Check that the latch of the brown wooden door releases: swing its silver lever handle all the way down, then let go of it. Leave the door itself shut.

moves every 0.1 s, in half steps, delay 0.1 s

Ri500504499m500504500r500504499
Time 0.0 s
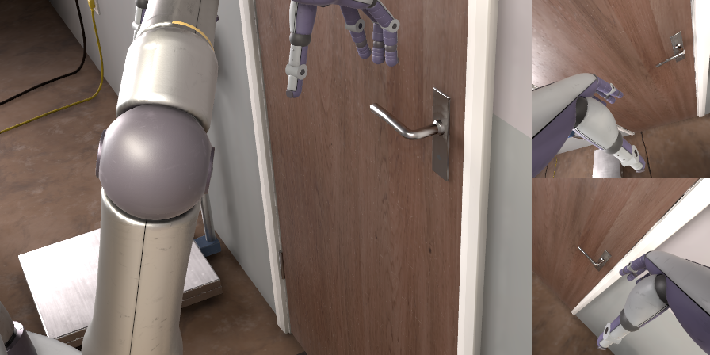C534 R509621489499600500578500563106t516488636i528615637m505616638r482616634 L453630555500600500422500437105t517512636i528385637m506384638r482384634

Ri501505498m500512497r499512496
Rm500512497
Ri500505498m500512496r499511495
Ri500505498m500512496r499511495
Ri500505498m500512495r499511494
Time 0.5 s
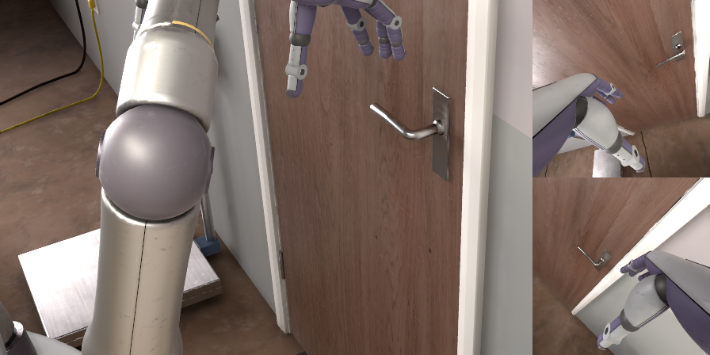C534 R509621489499600500578500563106t516488636i529621635m506630634r481629629 L453630555500600500422500437105t517512636i528385637m505384638r482384634

Ri500505498m500512495r499511494
Ri500505498m500511494r499511493
Ri500505498m500511494r499510493
Ri500504498m500509495r499510492
Ri500504497m500506496r499510492
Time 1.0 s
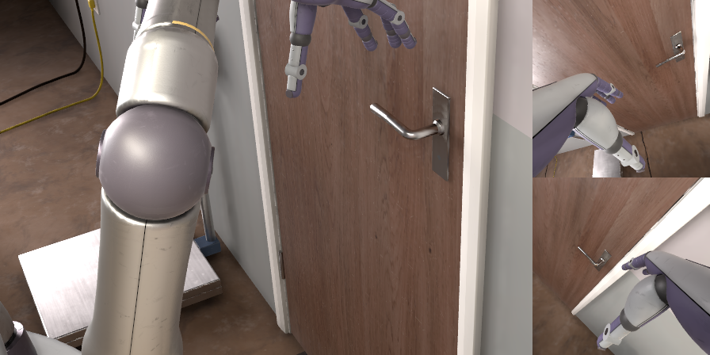C534 R509621489499600500578500563106t517487636i530628632m505648626r479646619 L453630555500600500422500437105t517512636i528385637m505384638r482384634

Ri500504497m500505497r499508493
Ri500504497m500504498r499506494
Ri501509494r499505495
R499506508501500498500i501510493m500503499
R497516523502500496500i501510493m500503498
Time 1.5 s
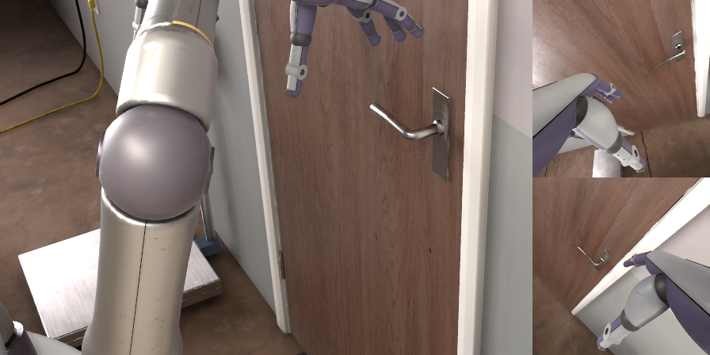C534 R509621489500600500578500563106t517487636i531636626m506655622r478657609 L453630555500600500422500437105t517512636i528385637m505384638r482384634

R494530539504502495500i501509493m500503498r500502497
R495542552506502492500i501509492m500503498r500502498
R495552563510502487500i501508493
R494562576512504481500i501508493m500502499
R493566577515504480500i501508492m500502499
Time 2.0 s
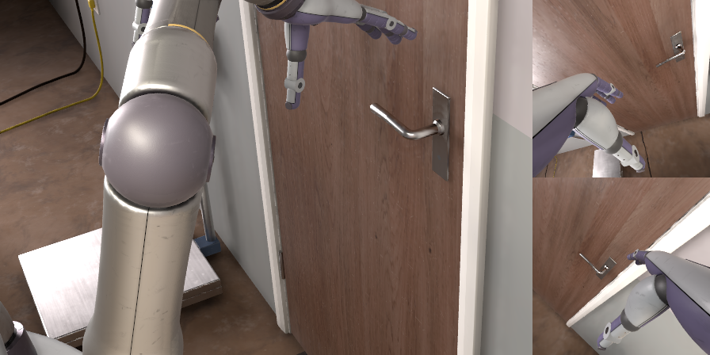C534 R508632503508600505579490561106t517488636i532650615m505659620r478660606 L453630555500600500422500437105t517512636i528385637m505384638r482384634

R494570580516504478500i501505494m500502499
R498572577516504478500i500503496m500503498
R498572577516504478500i500503496m500503498
R498574575518504479500i500502497m500503498
R499576578518504479500m500503498
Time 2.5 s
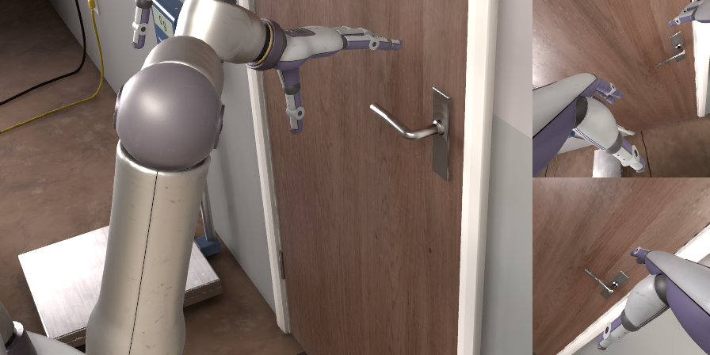C534 R508651525529594518577466555106t517488636i533658606m506663617r478660606 L453630555500600500422500437105t517512636i528385637m505384638r482384634

R503574575516504478500m500503497
R503576575515504480500m500504496
R504578571514504482500m500504496
R506580568513502486500
R506582557508502491500m500502498
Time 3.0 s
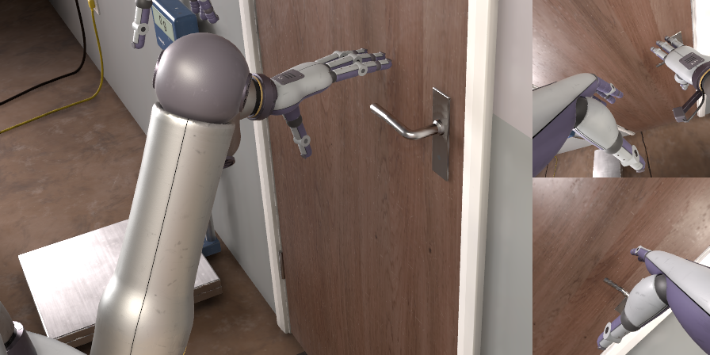C534 R510672545546584528571446546106t517488636i533659605m506669612r478660606 L453630555500600500422500437105t517512636i528385637m505384638r482384634

R504576541504500495500
R502562525
R505550513
R502542505500500500500
R502540501496500498500
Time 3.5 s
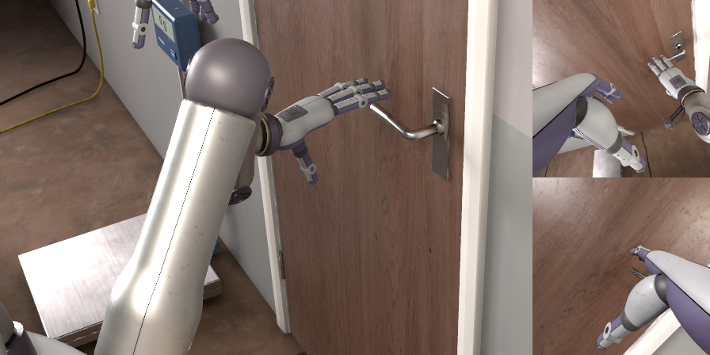C534 R511689553549582530569442544106t517488636i533659605m505670611r478660606 L453630555500600500422500437105t517512636i528385637m506384638r482384634

R503538497491500496500
R505538493483500493500
R507536490480500491500r500498503
R508538486479500493500m500498502r501496506
R511536485476500494500m500497504r501494507
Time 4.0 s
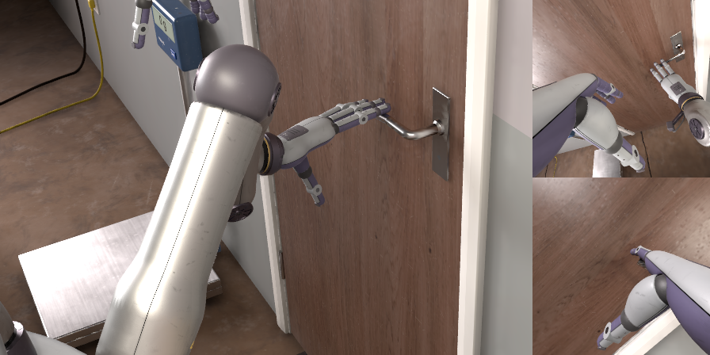C534 R512698551555581521565443551106t517488636i533659605m506672609r477665600 L453630555500600500422500437105t517512636i528385637m505384638r482384634

R512536483476500494500m500495505r501495506
R513534479476502494500m500495506r501495507
R514532478476502496500m500494506r501492510
R515532476476502496500m500496505r501492510
R515532474476502496500r501492510
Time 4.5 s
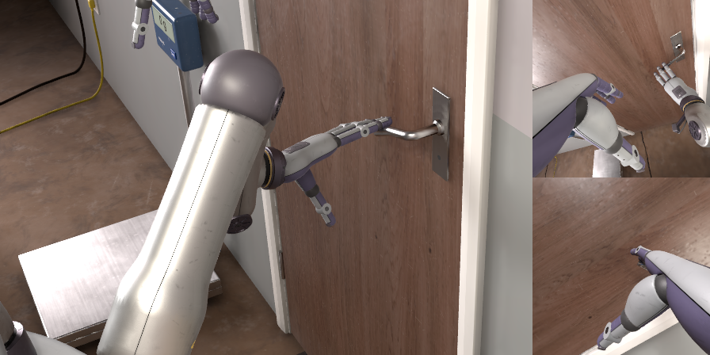C534 R515705546563578505559448561106t517488636i533659605m506669612r477664601 L453630555500600500422500437105t517512636i528385637m506384638r482384634

R518530473477502497500m500497504r501492510
R518528473479502498500m500498503
R515526474482504501500m500499501r501492510
R515522476484506502500m500500499
R516520478486506503500m500501498
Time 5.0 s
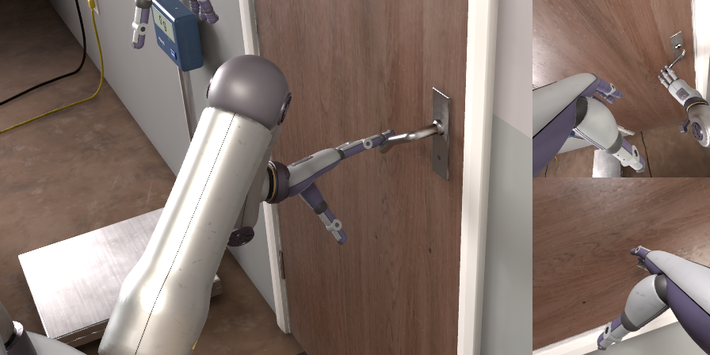C534 R518709541569572493555454570106t517488636i533659605m506669612r477664601 L453630555500600500422500437105t517512636i528385637m505384638r482384634

R515518480488504503500m500502498r501492510
R514514482491506505500r501492510
Rr501492510
R508512491m500498503r501492510
Rm500499500
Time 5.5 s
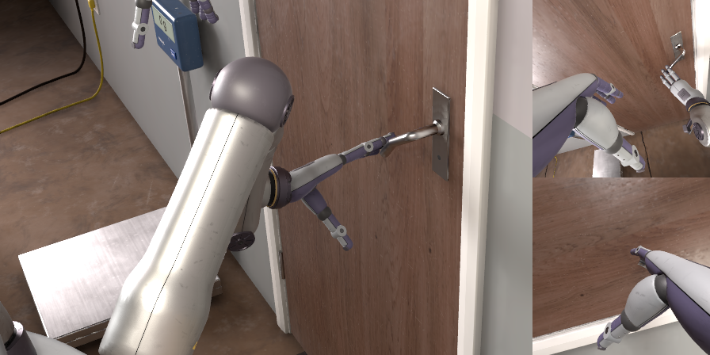C534 R519710538572569488553457573106t517488636i533659605m506673607r477666598 L453630555500600500422500437105t517512636i528385637m505384638r482384634

Rm500501498
R513512486495506507500m500503496
R518514477490506504500m500503495r501493510
R518516477490506504500r501493510
R514514482493508506500m500500499r501493510
Rm500497504r501493511
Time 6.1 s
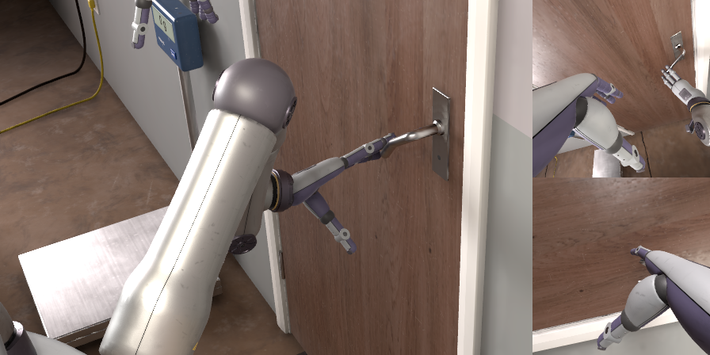C534 R521711536574566485551460576106t517488636i533659605m506677601r477669593 L453630555500600500422500437105t517512636i528385637m506384638r482384634

Rm500493510r501493511
Rm500492511r501493511
R513510484497508507500r501493511
R520514474490508504500m500492511r501493511
R521516472488510503500
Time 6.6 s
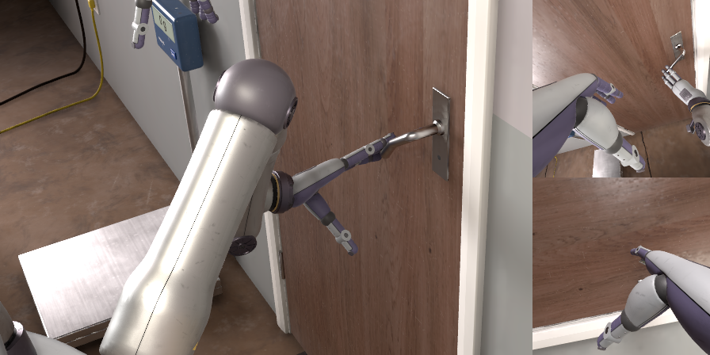C534 R521711536575565484550461577106t517488636i533659605m506676603r477669593 L453630555500600500422500437105t517512636i528385637m505384638r482384634

R516516477m500492511r501493511
Rm500492511r501493511
Rm500492511r501493511
Rr501493511
R512514488503512512500m500492511r501493511
R508512497509510515500r501493511
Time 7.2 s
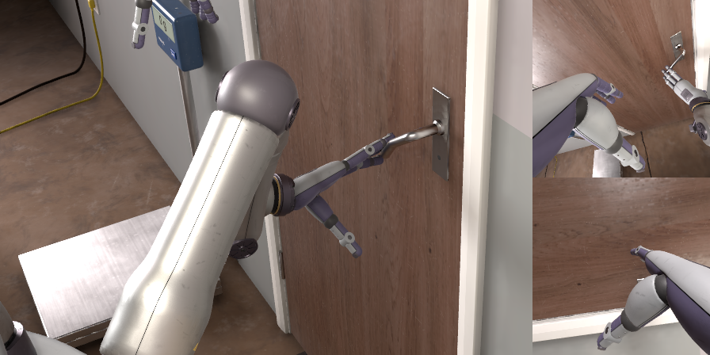C534 R522711534577562481549463579106t517488636i533659605m505679598r476671590 L453630555500600500422500437105t517512636i528385637m505384638r482384634

R506508507514510517500
R502504516518510519500m500494509r501493511
R500498522520510519500m500496506
R498492525522508520500m500497505r501494509
R498490525523506518500
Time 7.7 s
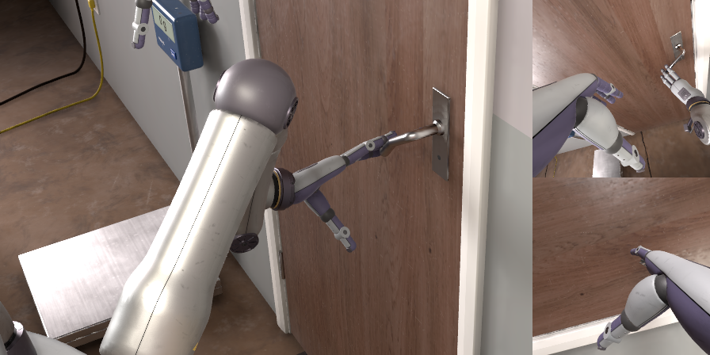C534 R520710539571569489553457573106t517488636i533659605m506675604r477668594 L453630555500600500422500437105t517512636i528385637m505384638r482384634

R498488525523506518500r501495508
R498486525521506518500m500496506r500497506
R499484523521504518500m500494507r500497505
R498482521521502518500m500492509r500496506
R496480520523502518500m500492510r501493511
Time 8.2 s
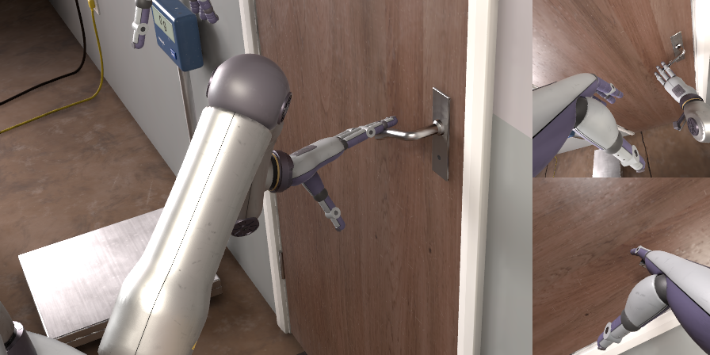C534 R518706547564577504558449563106t517488636i533659605m505673607r477667596 L453630555500600500422500437105t517512636i528385637m505384638r482384634

R496478520523502516500m500493508
R497476518522502516500m500495505r501492510
R497474516522502516500m500498502r501493508
R498472514522502516500m500503496r501495506
R500472511519502512500m500505494r501493507
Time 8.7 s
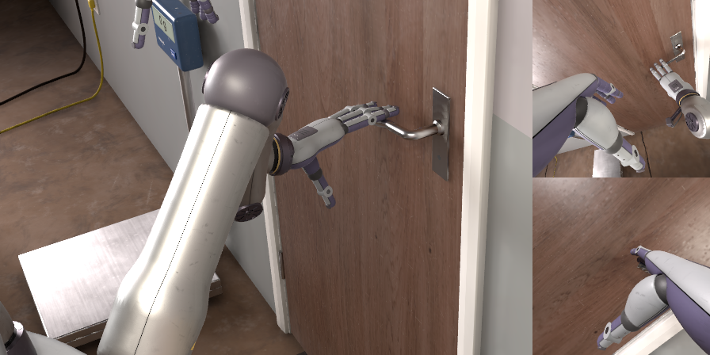C534 R516699553555581520564443551106t517488636i533659605m506665616r478661605 L453630555500600500422500437105t517512636i528385637m506384638r482384634

R501474507513500510500m500506493r501494507
R503474503509500508500m500502497r501495506
R502474501508500508500m500501500
R502466496m500499502r500501500
R501460492504500502500r500504495
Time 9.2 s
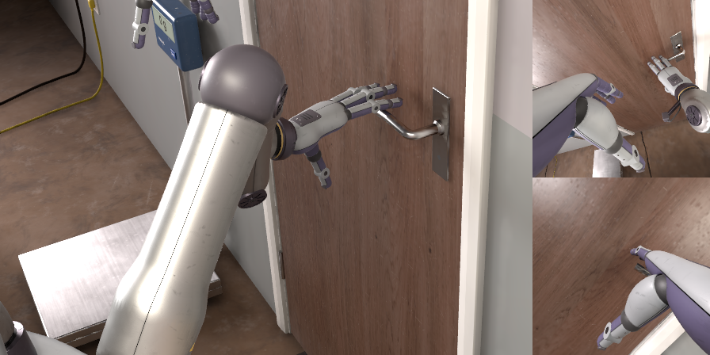C534 R516691555549582529569443545106t517488636i533659605m505671609r478655612 L453630555500600500422500437105t517512636i528385637m506384638r482384634

R494452478502500501500r499505495
R484446461499500502500m500501498
R474442443496500505500r500503496
R467440434493498510500m500501499
R463438423489496515500m500499501
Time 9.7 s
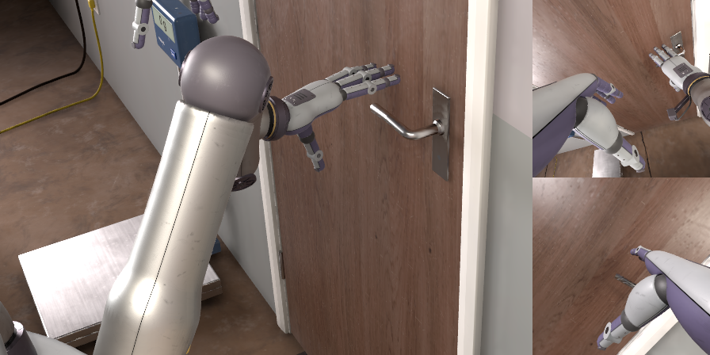C534 R513678547547583530570444544106t517488636i533659605m505671609r478660606 L453630555500600500422500437105t517512636i528385637m505384638r482384634

R460440420488496517500r500501499
R461444423488496517500
R464444422487498516500
R467450429488498512500
R471458440491498511500
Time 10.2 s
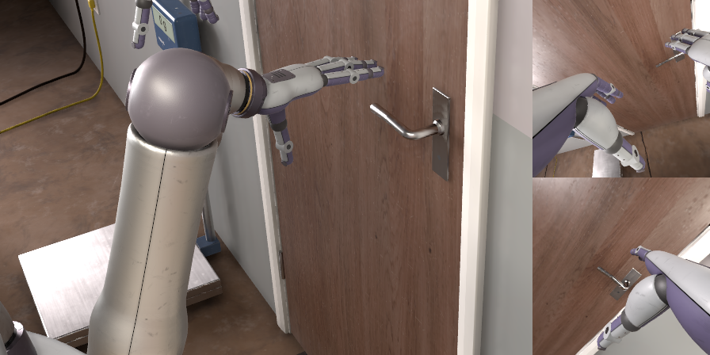C534 R502662526534591523575459552106t517488636i533659605m506670611r478662604 L453630555500600500422500437105t517512636i528385637m506384638r482384634

R477466451494498508500
R484476465496500505500
R492488479497500503500
hold
hold
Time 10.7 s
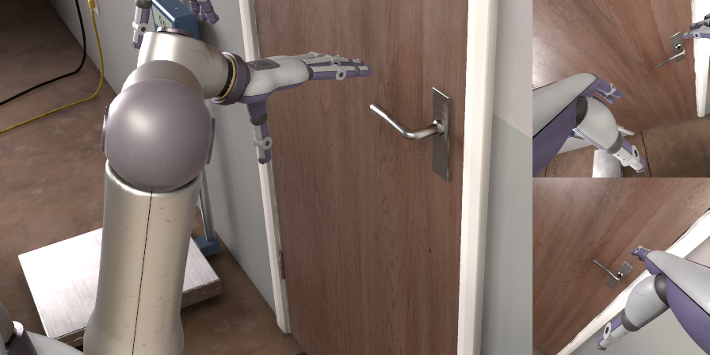C534 R496654514527594519577467555106t517488636i533659605m506670611r478662604 L453630555500600500422500437105t517512636i528385637m506384638r482384634

hold
hold
hold
hold
hold
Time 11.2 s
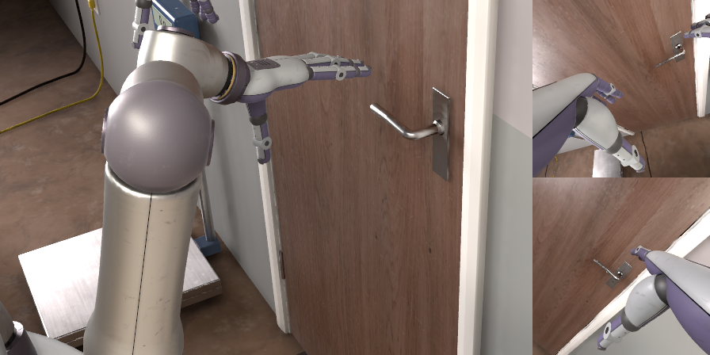C534 R496654514527594518577467555106t517488636i533659605m506670611r478662604 L453630555500600500422500437105t517512636i528385637m506384638r482384634

hold
hold
hold
hold
hold
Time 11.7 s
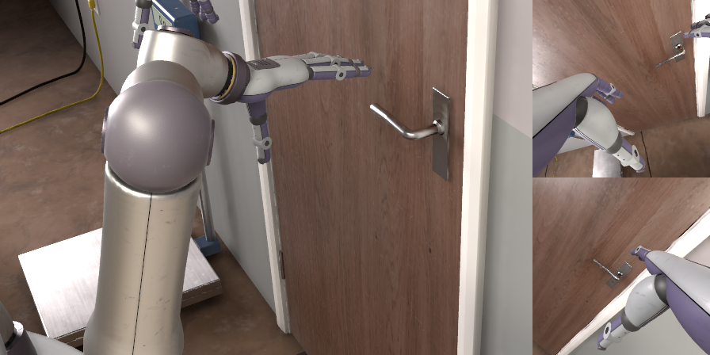C534 R496654514527594518577467555106t517488636i533659605m505670611r478662604 L453630555500600500422500437105t517512636i528385637m505384638r482384634

done
